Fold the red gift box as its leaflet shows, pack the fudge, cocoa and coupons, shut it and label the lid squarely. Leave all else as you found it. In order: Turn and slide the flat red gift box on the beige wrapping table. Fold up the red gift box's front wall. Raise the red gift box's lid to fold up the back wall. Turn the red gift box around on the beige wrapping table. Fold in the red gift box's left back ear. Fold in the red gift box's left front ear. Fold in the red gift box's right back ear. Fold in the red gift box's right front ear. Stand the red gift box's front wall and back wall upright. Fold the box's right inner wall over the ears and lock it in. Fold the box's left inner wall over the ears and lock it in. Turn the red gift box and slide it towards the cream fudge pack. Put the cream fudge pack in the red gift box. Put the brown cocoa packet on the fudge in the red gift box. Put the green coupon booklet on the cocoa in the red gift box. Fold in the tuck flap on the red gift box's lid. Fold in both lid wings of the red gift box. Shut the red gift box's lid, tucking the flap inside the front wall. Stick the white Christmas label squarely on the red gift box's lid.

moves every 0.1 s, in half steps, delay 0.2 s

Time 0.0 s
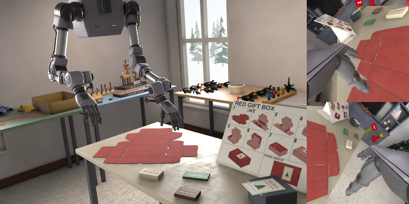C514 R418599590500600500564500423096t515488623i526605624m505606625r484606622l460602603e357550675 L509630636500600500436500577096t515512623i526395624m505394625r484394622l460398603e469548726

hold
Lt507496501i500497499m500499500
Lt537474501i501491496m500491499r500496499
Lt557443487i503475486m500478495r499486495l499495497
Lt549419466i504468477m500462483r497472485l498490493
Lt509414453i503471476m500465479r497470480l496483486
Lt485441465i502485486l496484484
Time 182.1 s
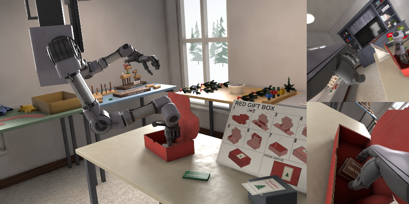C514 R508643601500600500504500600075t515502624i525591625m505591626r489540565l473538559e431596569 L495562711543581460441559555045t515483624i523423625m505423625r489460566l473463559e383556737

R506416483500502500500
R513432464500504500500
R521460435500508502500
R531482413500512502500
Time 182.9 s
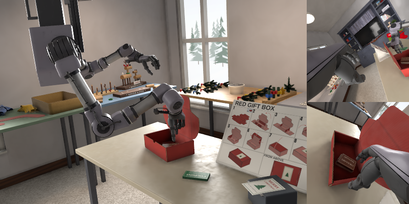C514 R515625581500600500514500599075t515502624i525591625m505591626r489540566l473538559e438595546 L495562711543581460441559555045t515483624i523423625m505423625r489460566l473463559e383556737

R537500398500516500500
R535500398500516500500
R535500400500516500500
R535500400500516498500
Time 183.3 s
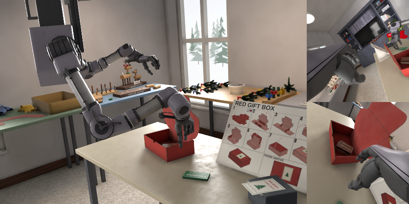C514 R522625559500600500525500597075t515502624i525591625m505591626r489540566l473538559e441589526 L495562711543581460441559555045t515483624i523423625m505423625r489460566l473463559e383556737

R535500402500514498500
R532500409500514500500
R520500443
R507500479
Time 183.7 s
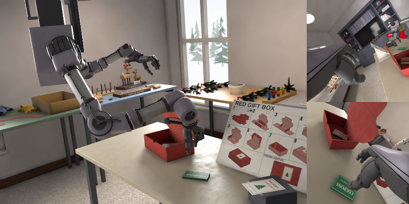C514 R530625538500600500535500593075t515502624i525591625m505591626r489540566l473538559e444581513 L495562711543581460441559555045t515483624i523423625m505423625r489460566l473463559e383556737

hold
hold
hold
hold
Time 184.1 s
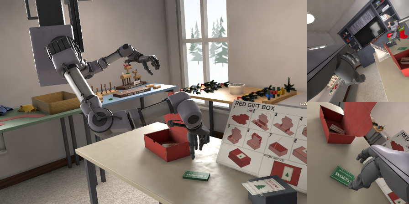C514 R531625533500600501538500593075t515502624i525591625m505591626r489540566l473538559e445580511 L495562711543581460441559555045t515483624i523423625m505423625r489460566l473463559e383556737

R498542500
R496584501500502500500
R494600501
R498590500
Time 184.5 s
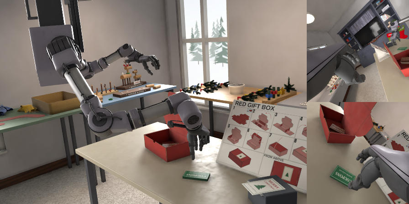C514 R531630533499600501538500593075t515502624i525591625m505591626r489540566l473538559e445582514 L495562711543581460441559555045t515483624i523423625m505423625r489460566l473463559e383556737

R500568500
R500548500
R500524500
R500508500
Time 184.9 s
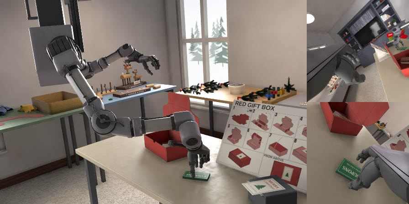C514 R531648533499600501539500592075t515502624i525591625m505591626r489540566l473538559e447584520 L495562711543581460441559555045t515483624i523423625m505423625r489460566l473463559e383556737

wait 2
Rt500501500i500498500m500499500
Rt500504500i499495500m500495500
Rt500504500i499495500
Rt500504500i499495500m500495500
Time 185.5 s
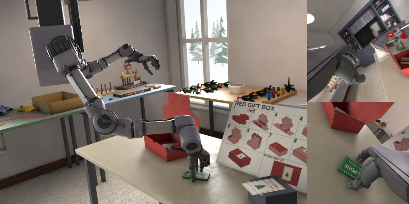C514 R531650533500600500539500592073t515502624i524590625m505591626r489540566l473538559e447584521 L495562711543581460441559555045t515483624i523423625m505423625r489460566l473463559e383556737

Rt500504500i500495500m500495500
Rt500504500i500495500m500495500
Rt500504500i500495500m500495500
Rt500504500i500495500m500495500
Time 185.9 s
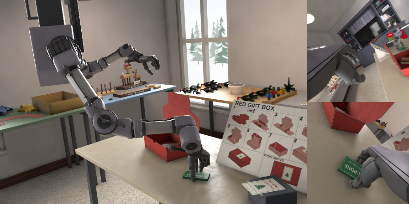C514 R531650533500600500539500592061t515508624i524583625m505584626r489540566l473538559e447584521 L495562711543581460441559555045t515483624i523423625m505423625r489460566l473463559e383556737

Rt500504500i500495500m500495500
Rt500504500i500495500m500494500
Rt500499500i500501500m500494500
Rt500504500i500499500m500499499
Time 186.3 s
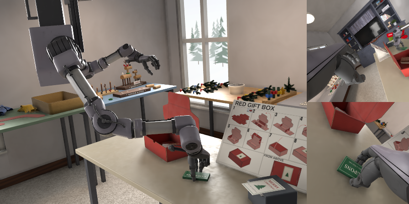C514 R531650533500600500539500592053t515511625i523578625m505578626r489540566l473538559e447584521 L495562711543581460441559555045t515483624i523423625m505423625r489460566l473463559e383556737

Rt501509500i500497500m500498499r500500498l500500498
Rt501514498i500494499m500496498r500500497
Rt501512499r500500497l500500497
Rt501512499i499493499m500493499r500500497
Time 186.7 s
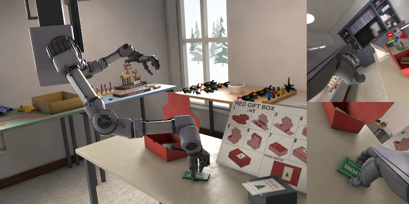C514 R531650533500600500539500592051t515512625i523578625m505578625r489540564l473538558e447584521 L495562711543581460441559555045t515483624i523423625m505423625r489460566l473463559e383556737

R500500500r500500497l500500498
Rr500500497l500500498
R500496500
R500476500t500513499r500501497l500501498
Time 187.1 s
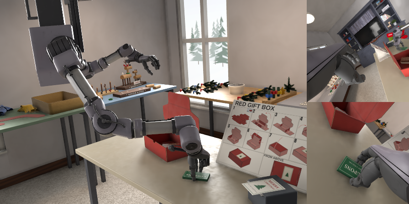C514 R531650533500600500539500592051t515512624i523577625m505577625r489540560l473538555e447584521 L495562711543581460441559555045t515483624i523423625m505423625r489460566l473463559e383556737

R500450498
R500430498r500501498l500501498
R500420500
R500412500t501513499r500501499l500501498
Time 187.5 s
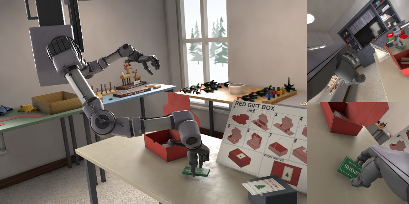C514 R531643533500600500539500592051t514512624i523577625m505577626r488541557l473538553e445583518 L495562711543581460441559555045t515483624i523423625m505423625r489460566l473463559e383556737

R500418500
R500448500
hold
hold
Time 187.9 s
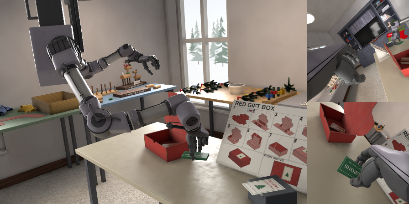C514 R531625533500600500539500592051t514512624i523577625m505577626r488542556l472539551e444581511 L495562711543581460441559555045t515483624i523423625m505423625r489460566l473463559e383556737

hold
hold
hold
R486500544500494500500
R471500587500486500500
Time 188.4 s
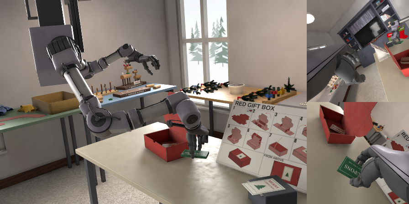C514 R531625533500600500539500592051t514512624i523577625m505577626r488542556l472540551e444580511 L495562711543581460441559555045t515483624i523423625m505423625r489460566l473463559e383556737

R462502610500484500500
R464500608500484500500
R466498606500484500500
R464500608500484500500t502513499r500501499l500501500
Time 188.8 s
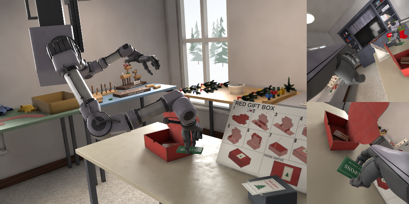C514 R525625551500600500530500595051t514512624i523577625m505577626r488542556l472539551e441588523 L495562711543581460441559555045t515483624i523423625m505423625r489460566l473463559e383556737

R462500608500484500500
R464500604500484500500
R466500604500484500500
R466500604500484500500
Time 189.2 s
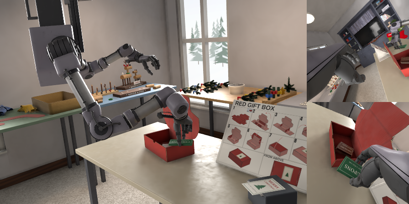C514 R517625573500600500519500598051t515512624i523577625m505577626r488543556l472540551e437595544 L495562711543581460441559555045t515483624i523423625m505423625r489460566l473463559e383556737

R466504604500484500500
R470514591500486500500
R480538561500490502500
R490560530
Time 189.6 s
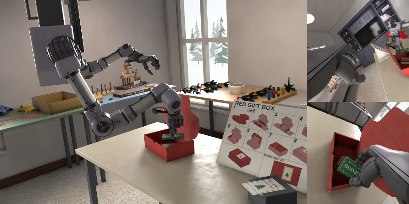C514 R510626595501600500507500600051t515512624i523577625m505577626r488543555l472540551e433595567 L495562711543581460441559555045t515483624i523423625m505423625r489460566l473463559e383556737

R497564508
R498552502
R500530500
hold
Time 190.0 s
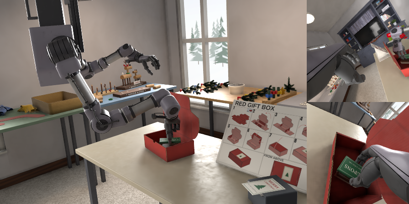C514 R508637601499600500504500600051t515512624i523577625m505577626r488543555l472540551e431595569 L495562711543581460441559555045t515483624i523423625m505423625r489460566l473463559e383556737

hold
hold
R498500500500500498500t501510499i500495500m500496499
Rt500503500i500498500m500498500
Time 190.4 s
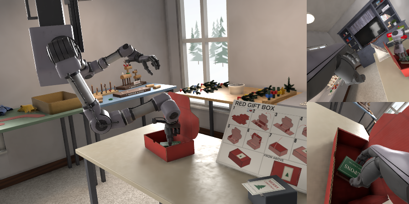C514 R508640601500600500504500600051t515512624i523577625m505577626r488543555l472540551e431596569 L495562711543581460441559555045t515483624i523423625m505423625r489460566l473463559e383556737

Rt500499500i500501500m500501500
R500492500
R500456498502500500500i500501500m500501500
R501420492506500499500t500499500i500501500m500501500
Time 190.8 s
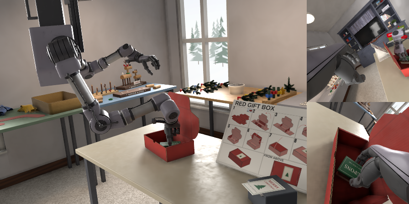C514 R508639601500600500504500600054t515510624i523578625m505579626r488543555l472540551e431596569 L495562711543581460441559555045t515483624i523423625m505423625r489460566l473463559e383556737

R501416476512502498500t500497500i500503500m500503500
R500436458520504499500t500494500i501507500m500508500r500499503l500499502
R498456440530506498500t500492500i501510500m500511500r500497506l500499504
R498466428536508499500i501509500r500497507l500499504
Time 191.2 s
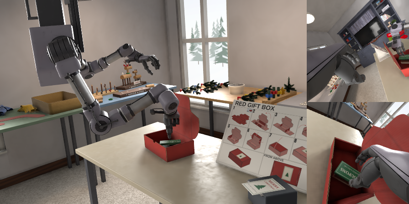C514 R508624597502600509506491599060t515507624i524582625m505583626r488543556l472540552e431597562 L495562711543581460441559555045t515483624i523423625m505423625r489460566l473463559e383556737

R495468422538508499500t500497500r500499506l500499504
R497472430536508499500r500500504l500499504
R498482456524506499500t500501500r500500503l500499503
R500494482l500499502
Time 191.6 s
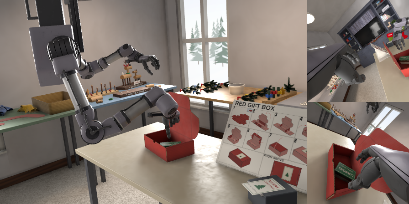C514 R507616583505594533511467594075t515501624i525591626m505591626r489540564l473539557e428594528 L495562711543581460441559555045t515483624i523423625m505423625r489460566l473463559e383556737

hold
R500502502502500500500
hold
hold
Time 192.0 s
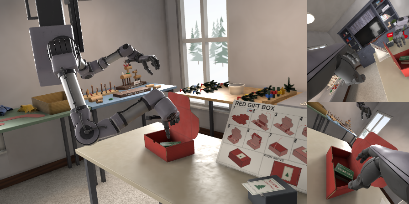C514 R507615581506593537511462592074t515502624i525591626m505591626r489540566l473538559e427593523 L495562711543581460441559555045t515483624i523423625m505423625r489460566l473463559e383556737

R500498500
R500492500e502492500 L500492500e500494500
R502482500e502480500 L500482500e500480500
R502468500e500466502 L500468500e500466500
